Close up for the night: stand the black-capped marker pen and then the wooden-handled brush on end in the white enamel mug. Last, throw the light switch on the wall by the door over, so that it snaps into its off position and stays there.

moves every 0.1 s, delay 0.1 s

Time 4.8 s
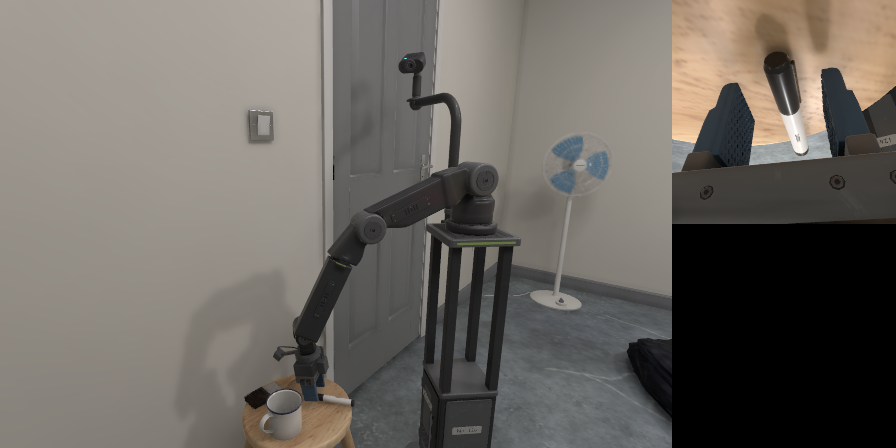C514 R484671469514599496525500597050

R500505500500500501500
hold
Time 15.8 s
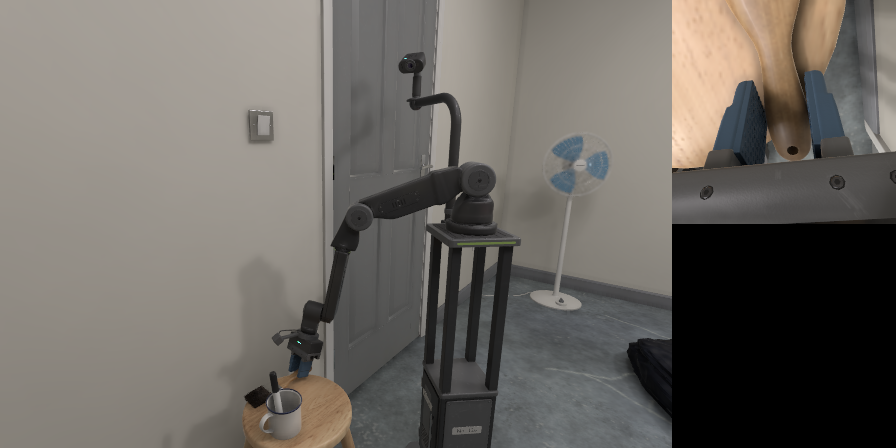C514 R469667492476594477428499569030

R490467496508494502500
R488463495510492502500
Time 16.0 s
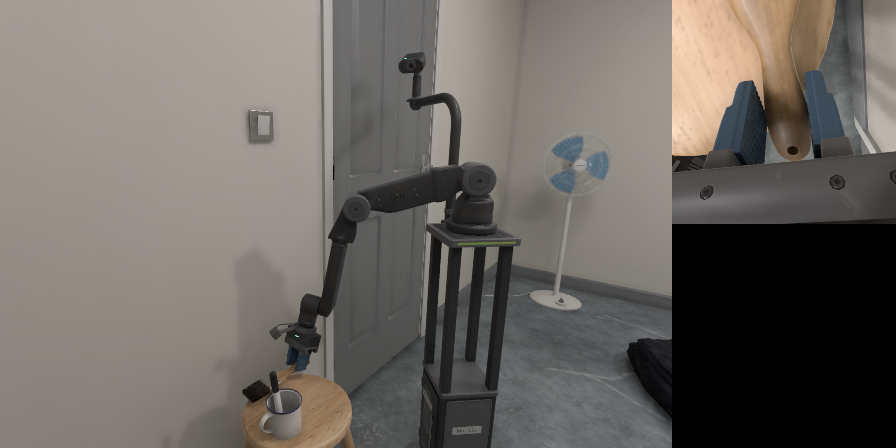C514 R467660491476595481425494566030

R488462494511490501500
R488461492513489501500
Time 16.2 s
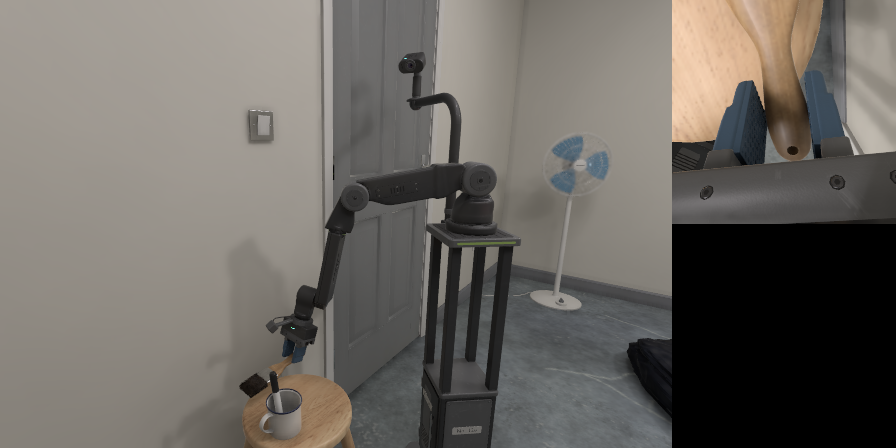C514 R464652490476596487420488559030

R490459491514488501500
R492458490514488501500
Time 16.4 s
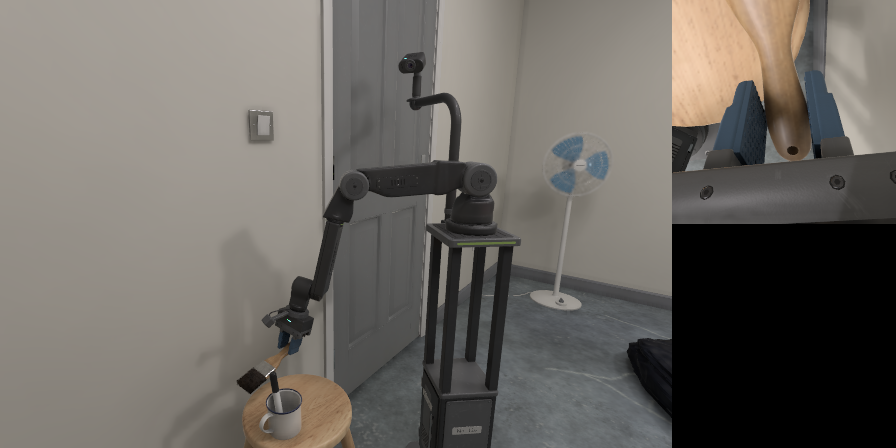C514 R462643488476597495416482550030

R493458489514488501500
R495458489514488500500
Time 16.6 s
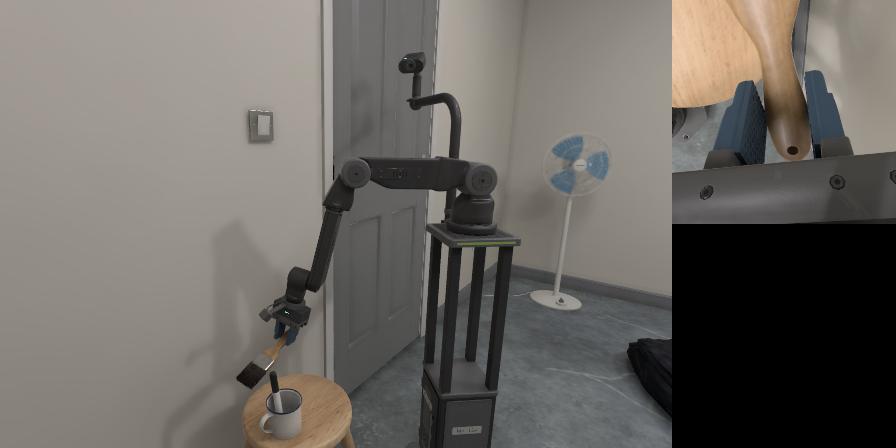C514 R461634486475597503412476540030

R498457488514488500500
R501460488514489499500
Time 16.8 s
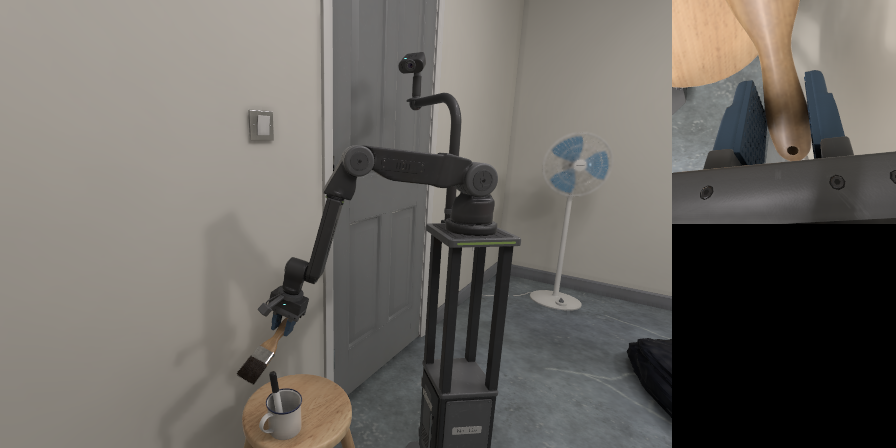C514 R460624483475596511409472530030

R503464488514489498500
R504469487514489498500
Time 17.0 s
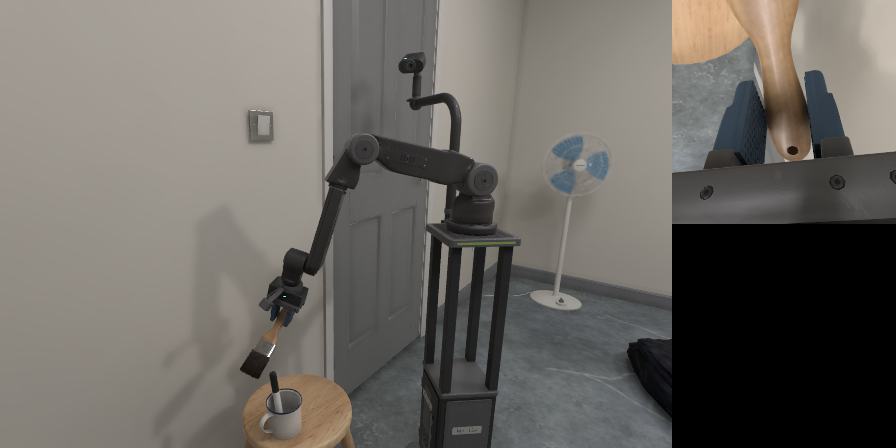C514 R461616481474595519406471519030

R505473487514489498500
R507478488515489497500
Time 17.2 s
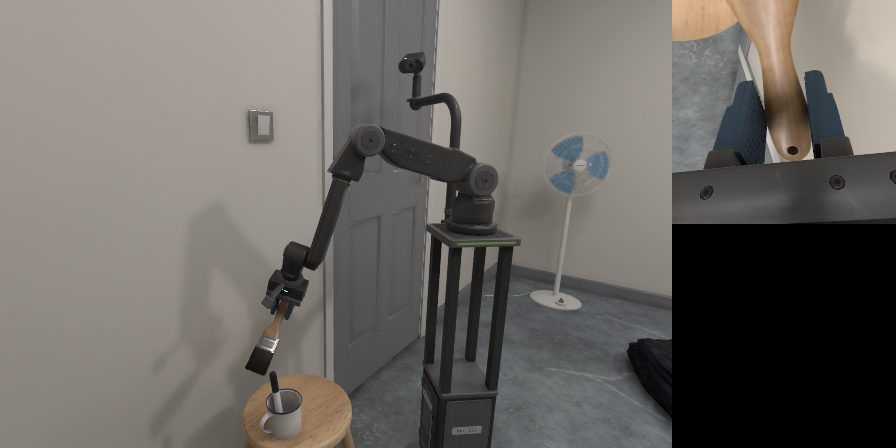C514 R462610478474593527405471508030

R506482488515489497500
R506485487514489498500
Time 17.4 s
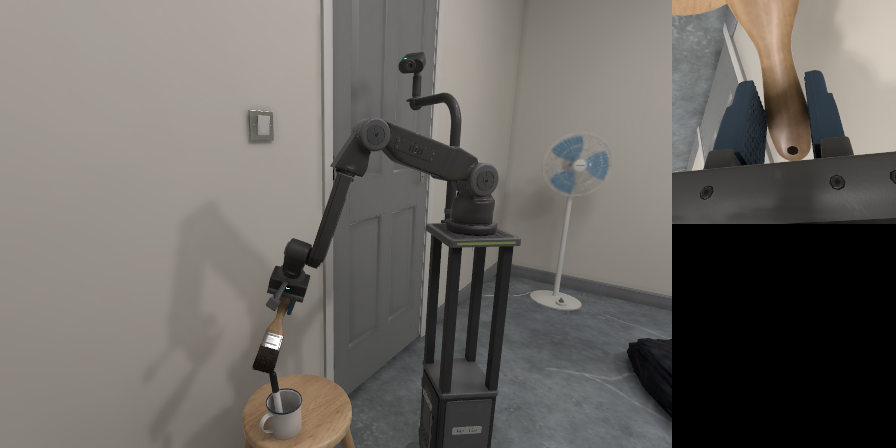C514 R463606475473590535404473496030

R506487487514489498500
R505490486515489498500
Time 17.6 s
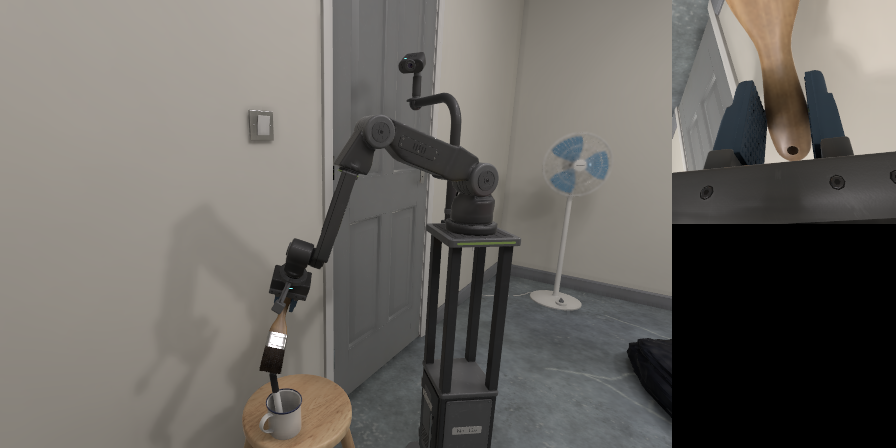C514 R465603472471585544404476483030

R504492485515489499500
R503494485515490500500
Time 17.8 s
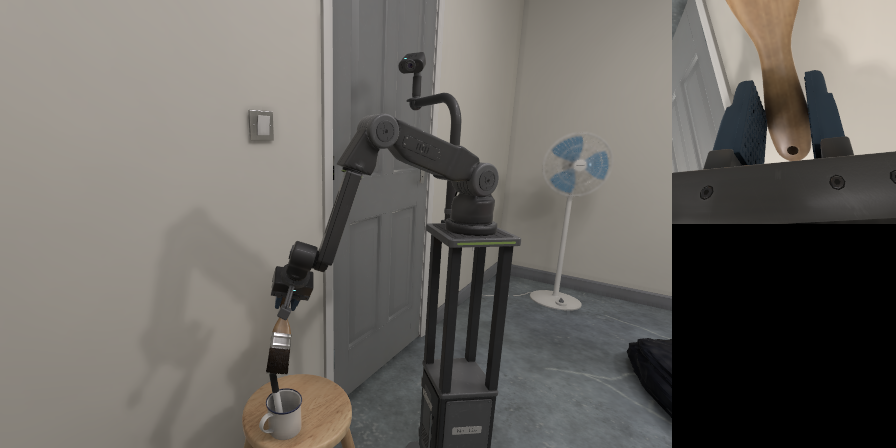C514 R466601469467579551406479473030

R503496485515490500500
R503498483515490500500
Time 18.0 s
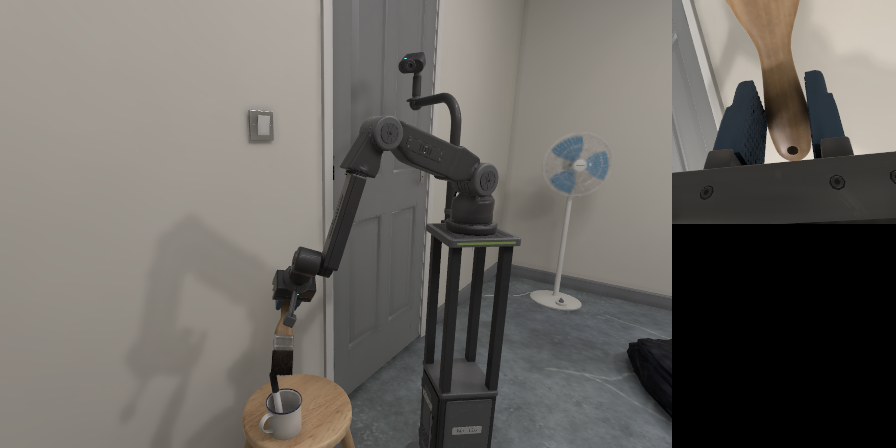C514 R467601465463573557409482464030

R502498482515489501500
R502500481515489502500
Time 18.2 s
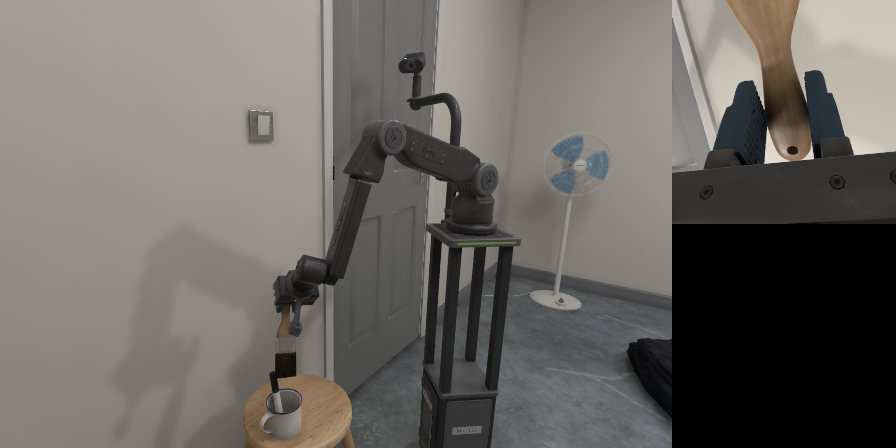C514 R467600462459568561411485457030

R502501480515489503500
R503503479514489503500
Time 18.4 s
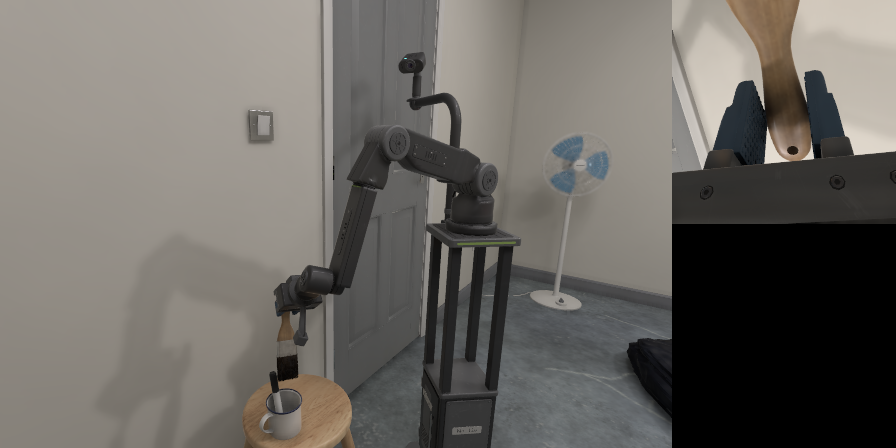C514 R468601458452560565415489448030

R503504478514489504500
R503505477514489505500
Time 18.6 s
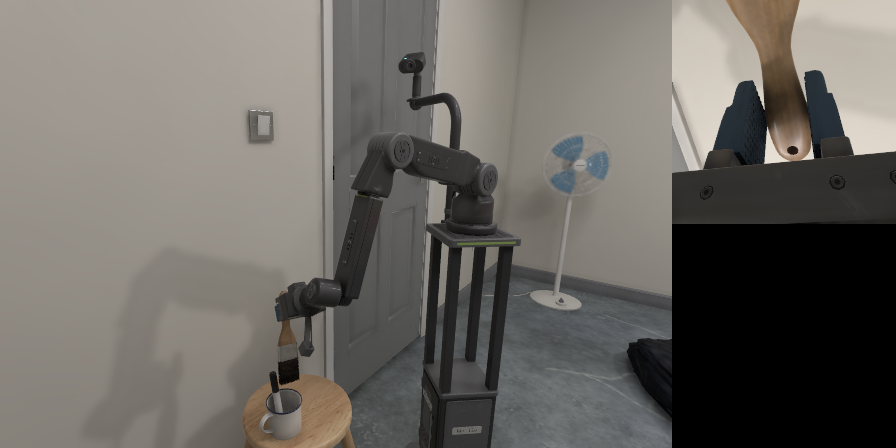C514 R468601453445551566420492440030

R504506475513489505500
R505507475512489506500
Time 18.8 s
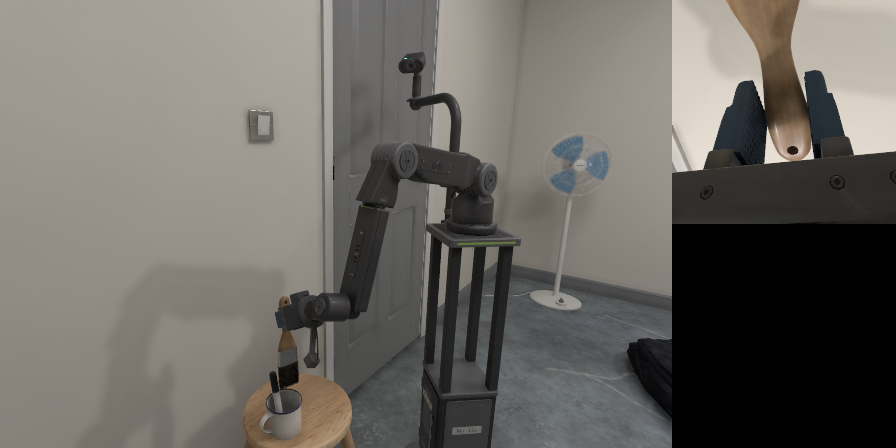C514 R469603448438543566426495433030

R506507476511489506500
R506506481509491505500
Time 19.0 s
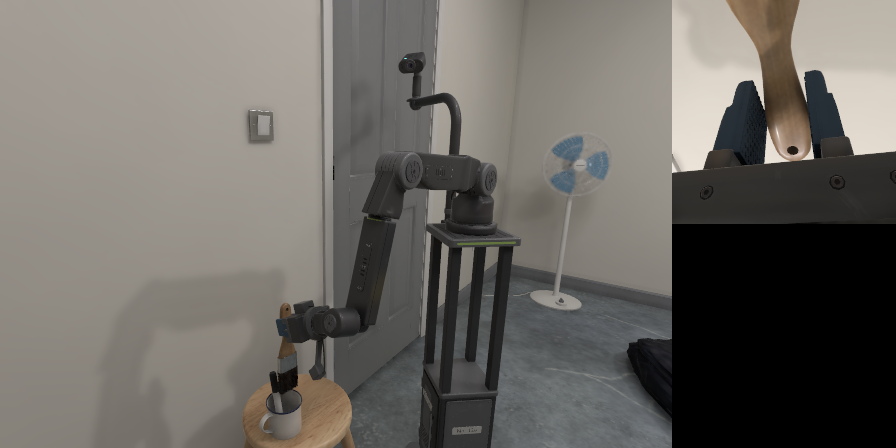C514 R471604443431534564432498427030

R505505487506494504500
R502503494503497502500
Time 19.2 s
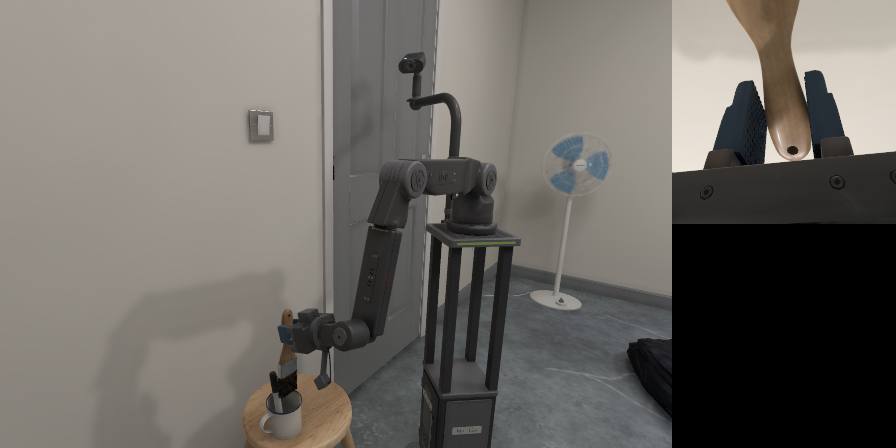C514 R472606440427528562436500424030

hold
hold
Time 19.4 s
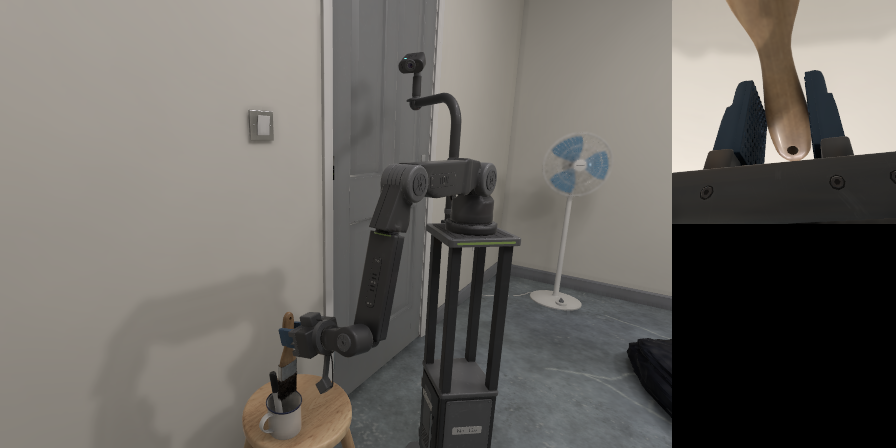C514 R472606439426528562436500423030

R500500500
R500501500
R500507499
R499516499
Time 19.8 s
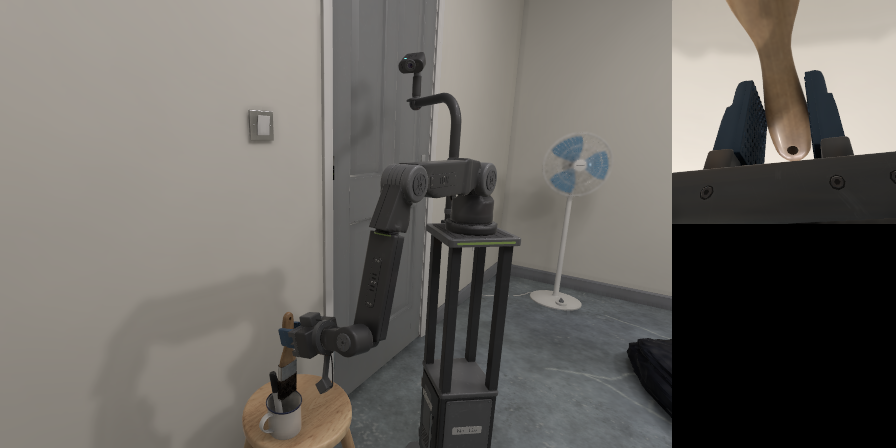C514 R472606439426528562436500423030

R499527499
R500534499
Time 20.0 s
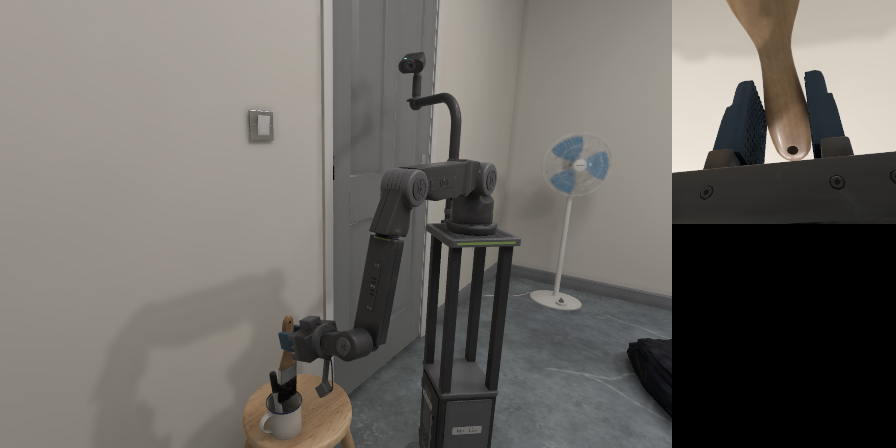C514 R472610439426528562436500423030

R501534499
R501531500
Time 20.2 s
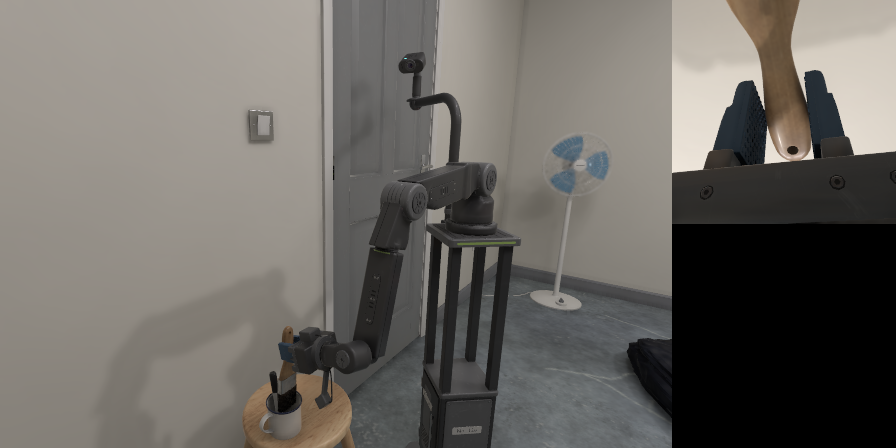C514 R472620439426528562436500424030

R501525500
R502519500499501499500
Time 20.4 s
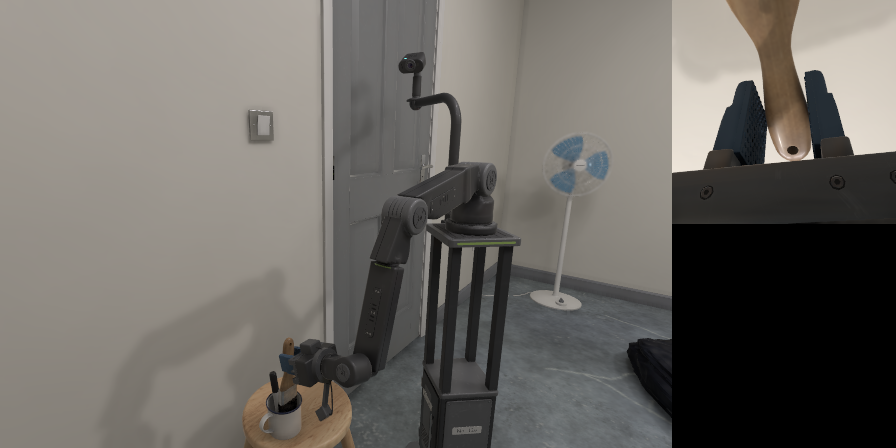C514 R472625439426528562436500423030

R503512499
R503506498500500500520
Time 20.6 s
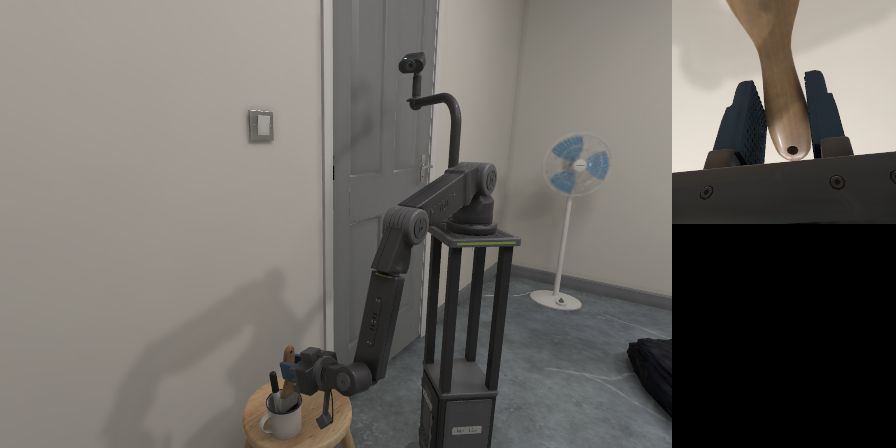C514 R472628439427529562435500424030

R502502498
hold
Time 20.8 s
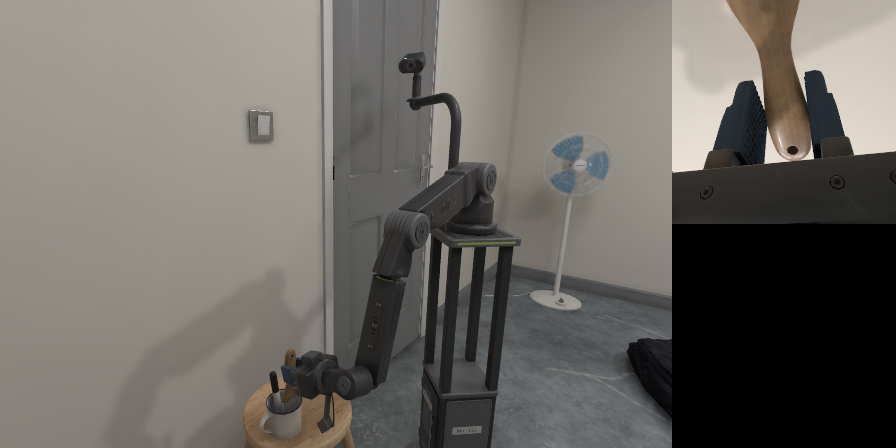C514 R473629438427528562435500424030

hold
hold
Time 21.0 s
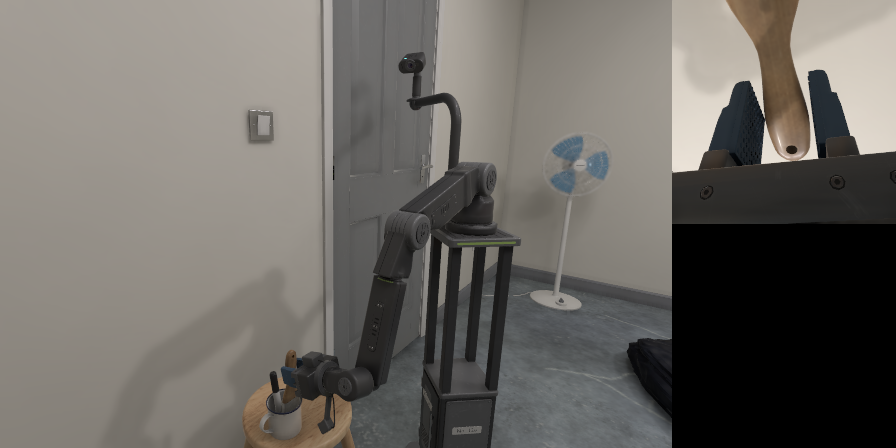C514 R473629438427528562435500424043

hold
hold
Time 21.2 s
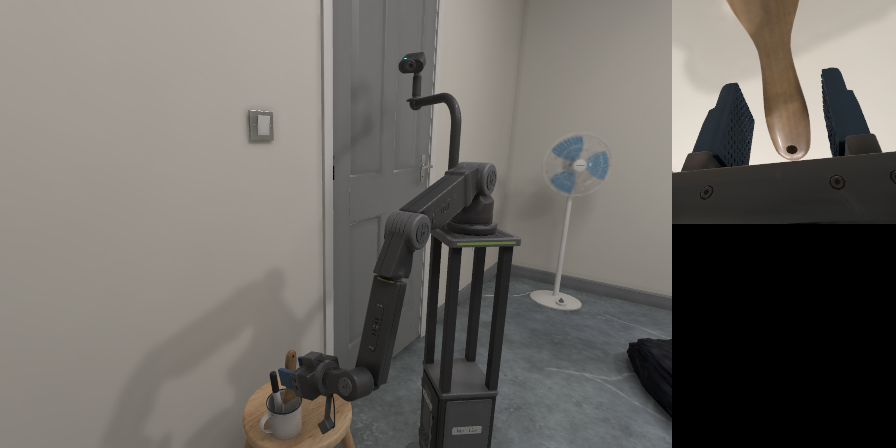C514 R473629438427528562435500424050

hold
R507498493
R515495487
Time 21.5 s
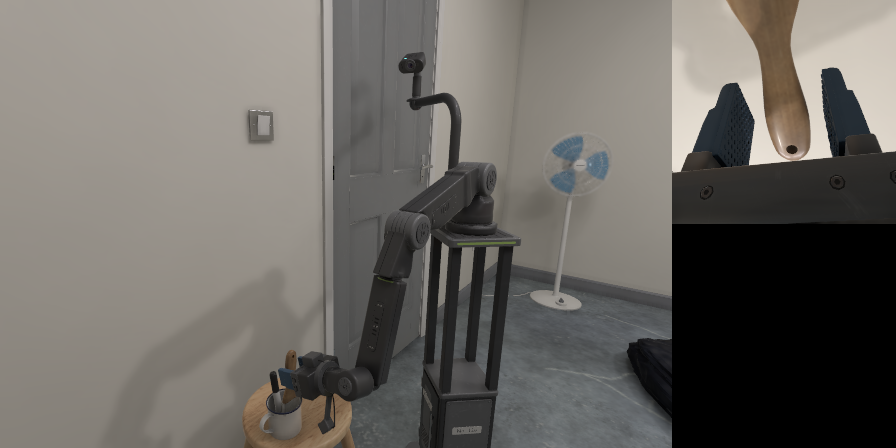C514 R474629437427528562435500424050

R518485487
R515474492
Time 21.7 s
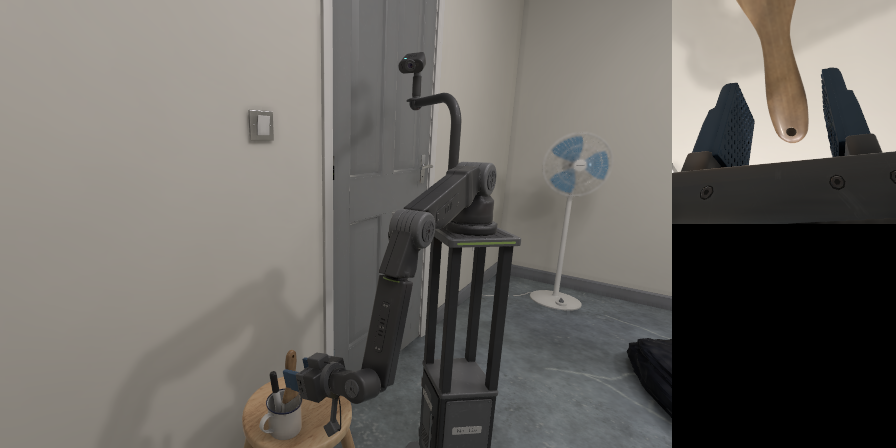C514 R478626434427528562435500424050

R508462502
R501453512
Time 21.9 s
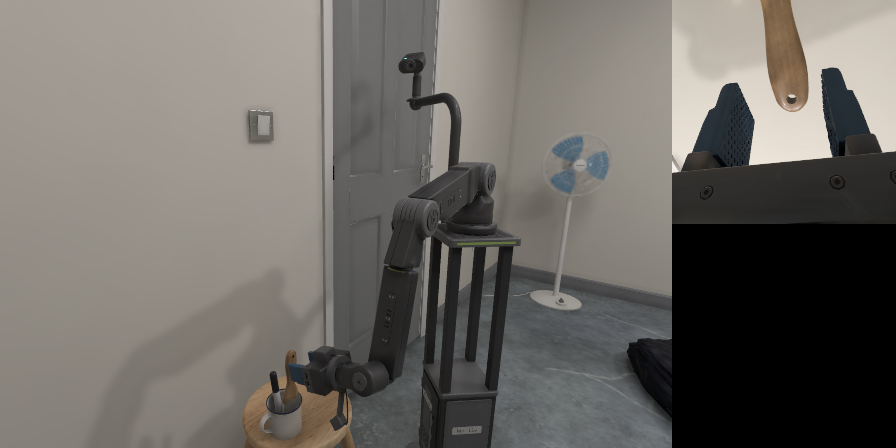C514 R480618434427528562435500424050

R496449519
R494449522500500499500
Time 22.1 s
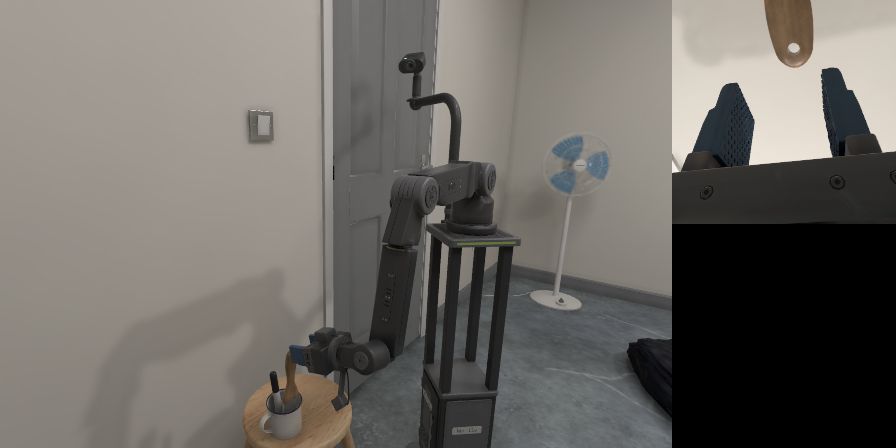C514 R480607438427529562436500424050

R492450524
R492451524500500500500
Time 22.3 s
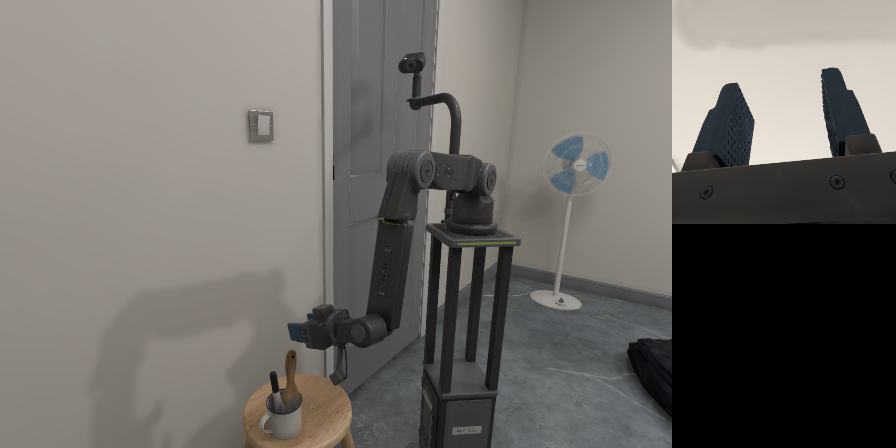C514 R478596443427529561436500423050

R492452525
R492452525
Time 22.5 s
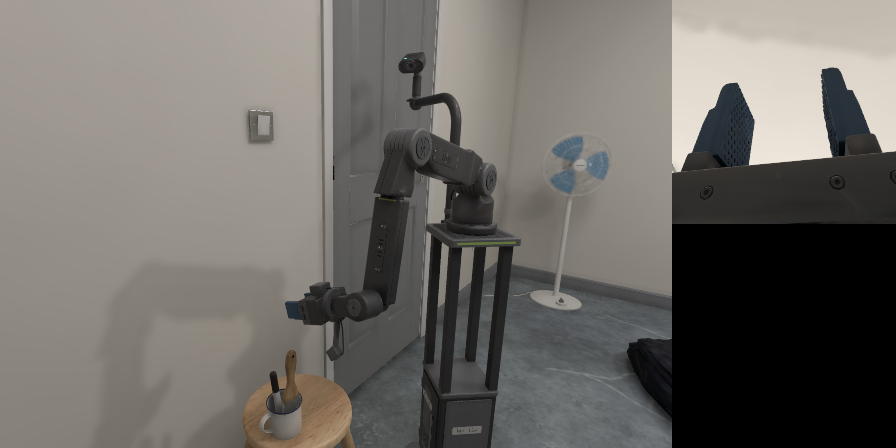C514 R476586448427529561436500423050

R491453526500500500500
R491453527
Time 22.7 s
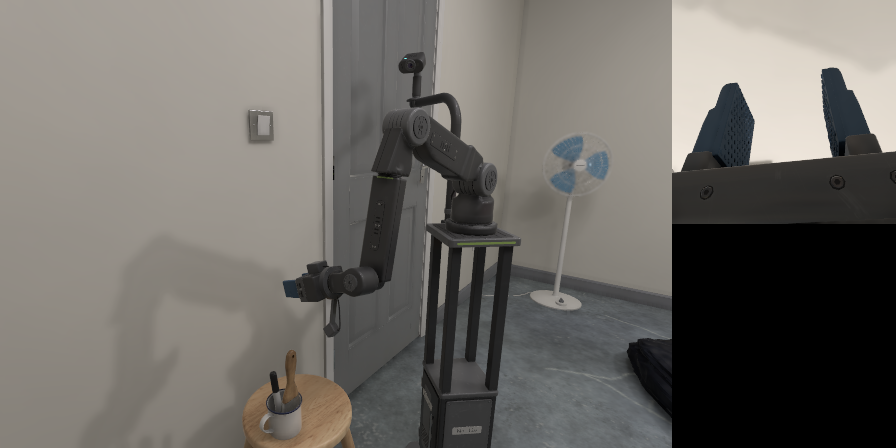C514 R474576454427530561436500423050

R490453528
R490454527
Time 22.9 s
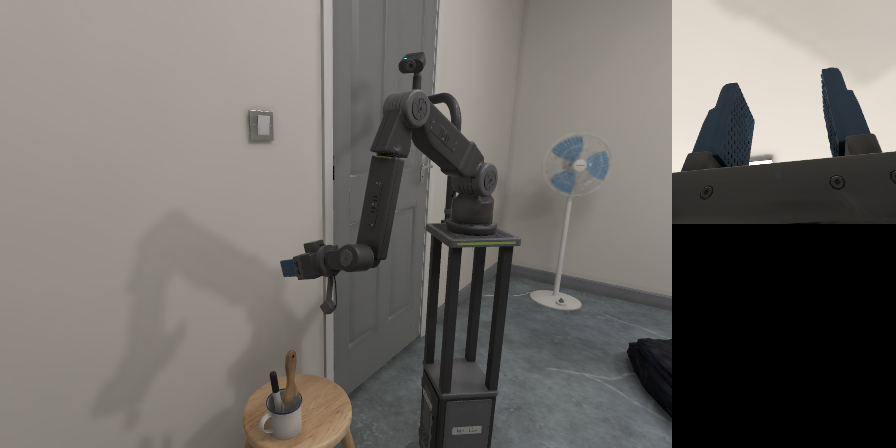C514 R472566460426530561436500423050

R491454528500500500500
R491454529
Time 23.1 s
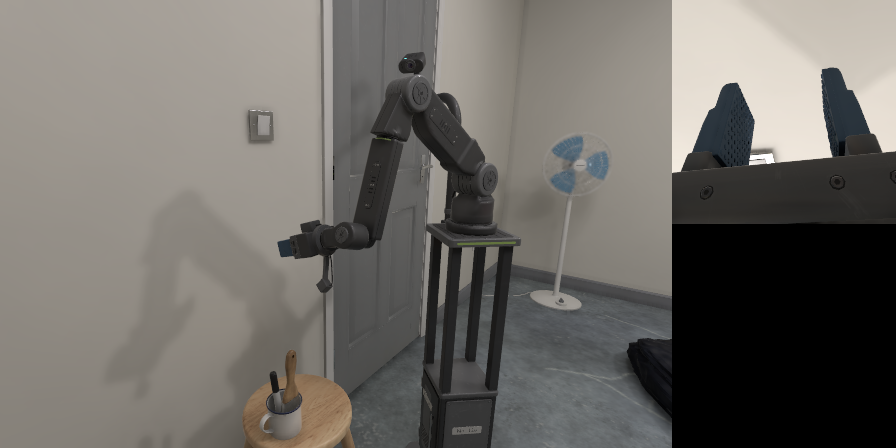C514 R470556466426530561436500423050

R491454529
R491455529
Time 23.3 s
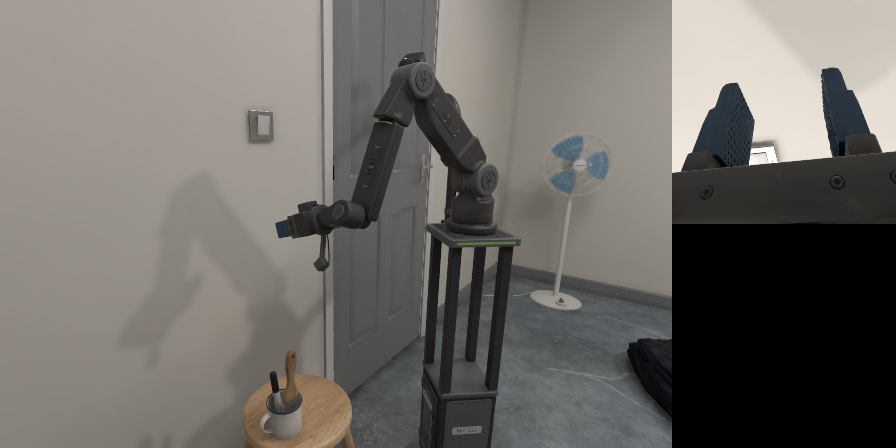C514 R468546472426530561436500423050

R491455529
R491454529500500499500
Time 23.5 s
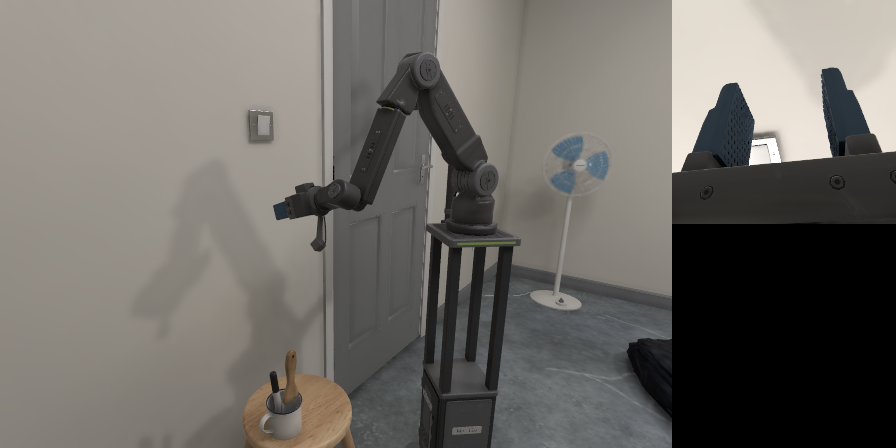C514 R466536478426530561436500423050

R492454530
R492455530
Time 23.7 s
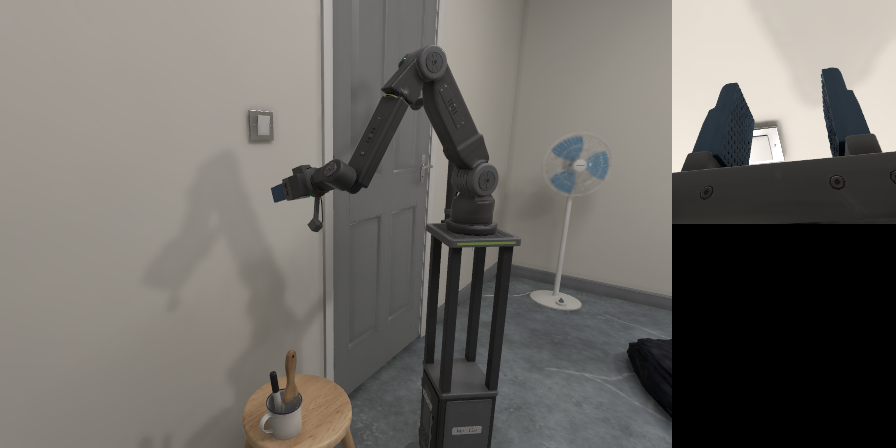C514 R464526485427531560436500423050

R492455530
R493455530
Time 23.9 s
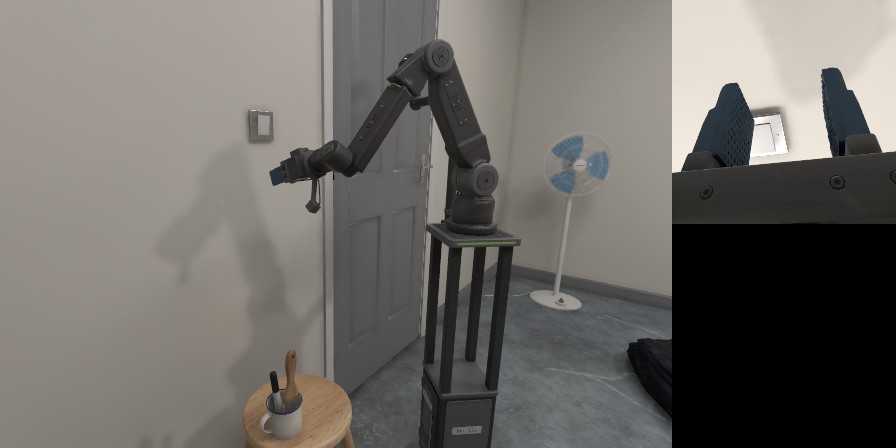C514 R462517491427531560436500423050

R493455530
R493455530
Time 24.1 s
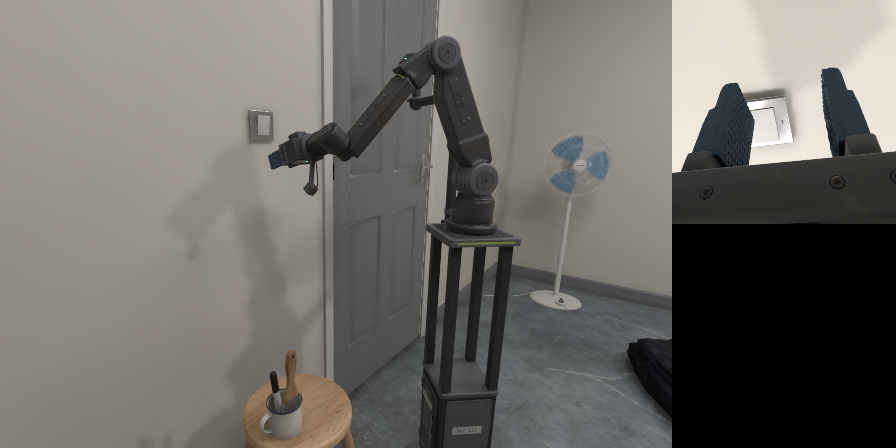C514 R461507498427531560436500423050

R494455531
R495455530
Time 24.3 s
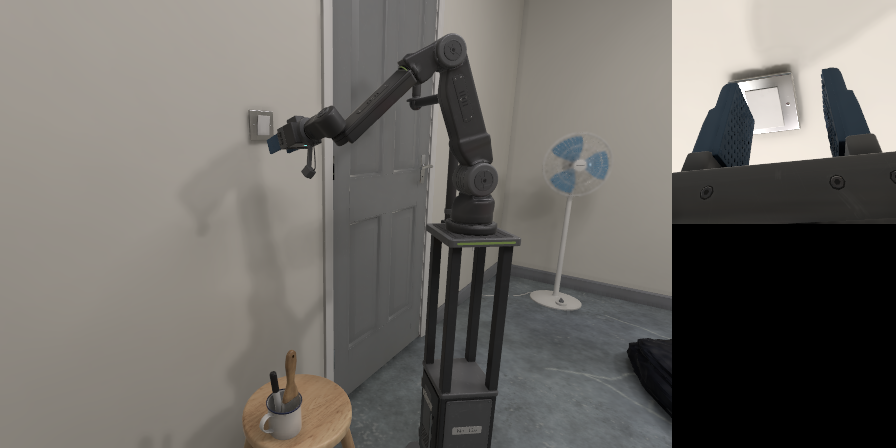C514 R459497504427531560436500423050

R496455529
R497457527
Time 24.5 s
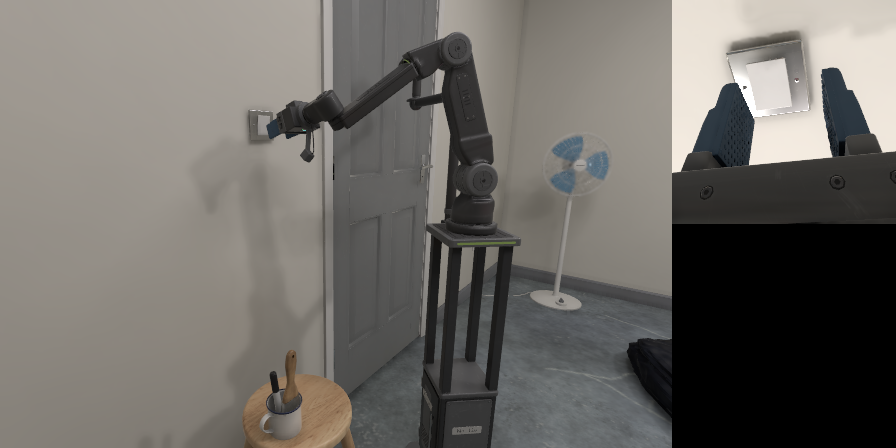C514 R458487511427531560436500423050

R499465522
R500476515500499500500
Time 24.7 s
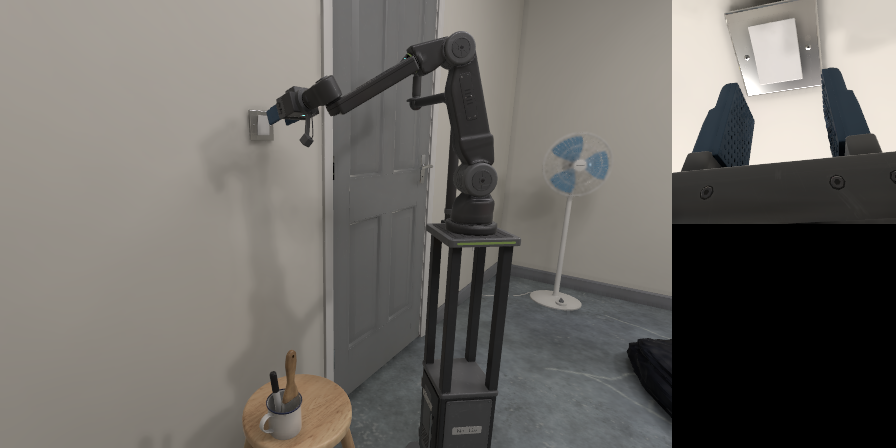C514 R458478516427531560437500423050

R500488507
R500495502
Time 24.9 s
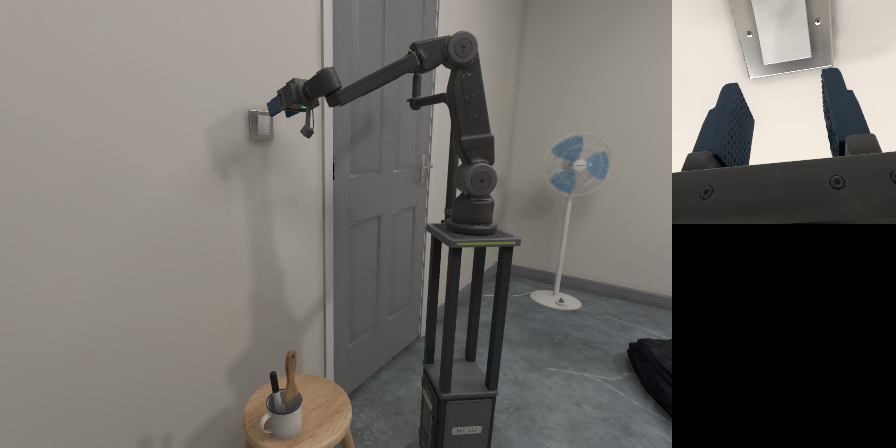C514 R458476518426531560437500422050

hold
hold
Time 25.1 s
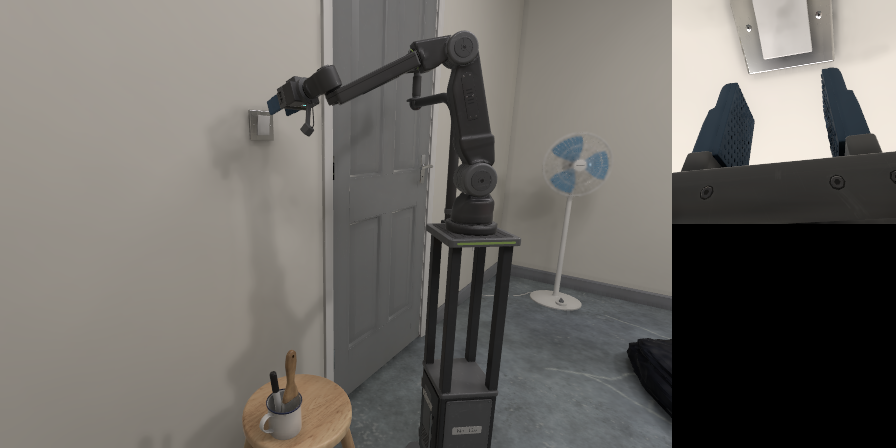C514 R458476518426531560437500422050

R495504503500500500460
R491508506500501500460
R488512508500501501460
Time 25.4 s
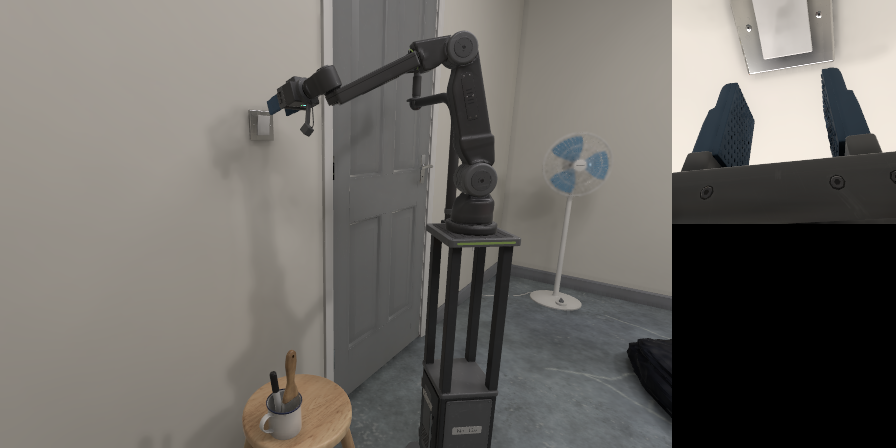C514 R456477518426531560437500422050

R486514509
R485515510500500500460
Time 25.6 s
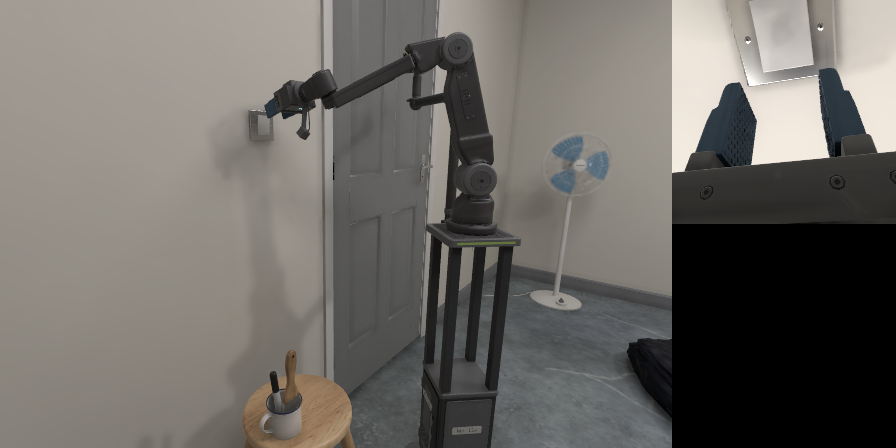C514 R454480520426531560436500423038

R487514511500501500467
R489513509
